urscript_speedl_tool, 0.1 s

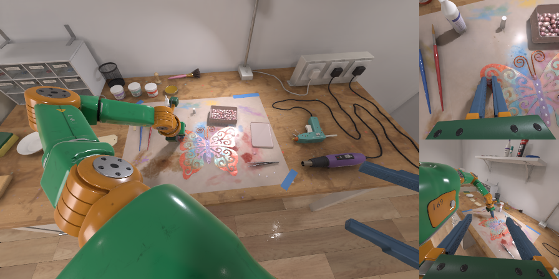R 207 223 60, -79 23 57, 57 -7 82, 80. L -120 530 378, 1 91 41, 100 0 -3, 11. Camera 546, 0 83 56, 100 0 0

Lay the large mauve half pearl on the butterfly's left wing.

speedl(in_tool([0.000, 0.000, 0.000, 0.00, 0.00, 0.00]), a=5) # right
rq_move(0) # right
speedl(in_tool([-0.002, -0.007, -0.001, 0.00, 0.00, 0.00]), a=5) # left
rq_move(184) # left
